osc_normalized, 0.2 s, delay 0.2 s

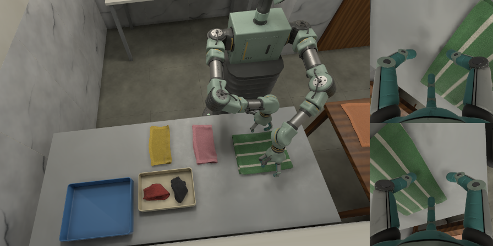R 407 -1 890, 0 0 -100, -53 85 0, 69, tips 0 -43 147, 37 21 146, -37 21 146. L 657 11 888, 34 0 -94, -44 -88 -16, 70, tips 0 43 146, 37 -22 146, -37 -21 147. Base. Camera 956 -416 2029, -48 -1 -88, 8 100 -5

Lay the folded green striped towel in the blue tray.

[0.000, 0.000, 0.000, 0.000, 0.000, 0.000, 0.02, 0.000, 0.000, 0.000, 0.000, 0.000, 0.000, 0.000, 0.000, 0.000, 0.002, -0.001, 0.004, 0.000, 0.000, 0.000, 0.01, 0.000, 0.000, 0.000, 0.000, 0.000, 0.000, 0.000, 0.000, 0.000, 0.000, 0.000, 0.000]
